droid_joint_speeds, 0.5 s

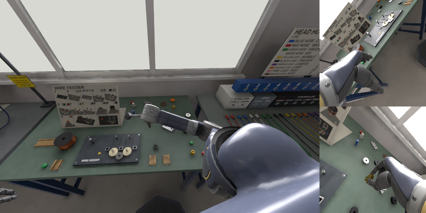R joints 49 51 -80 111 18 -100 69, 487 -205 116, 0 0 -100, 89 -46 0, 3, tips 15 33 124, 16 59 125, 7 44 68, -10 40 59, -21 39 54. L joints 88 58 -64 83 88 -93 -64, 403 438 132, 0 0 -100, -62 78 0, 96, tips 15 12 123, 21 -106 124, 4 -106 125, -13 -107 122, -28 -104 102. Torso joints 630. Base. Head -32 43. Camera 104 -42 647, 62 -38 -69, -52 -85 0

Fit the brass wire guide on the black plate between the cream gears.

[-0.04, 0.05, -0.03, 0.06, 0.22, 0.30, -0.45, 1.00, 0.000, 0.000, 0.000, 0.000, 0.000, 0.000, 0.000, 0.000, -0.006, 0.000, 0.002, -0.004, -0.001, 0.002, -0.002, 0.00, 0.00, 0.00, 0.00, 0.00, 0.00, 0.00, 0.00, 0.000, 0.000, 0.000, 0.000, 0.000, 0.000, 0.000, 0.000, 0.000, 0.000, 0.000, 0.000, 0.000, 0.000, 0.000, -0.001, 0.000, 0.000, 0.000, 0.00, 0.00]
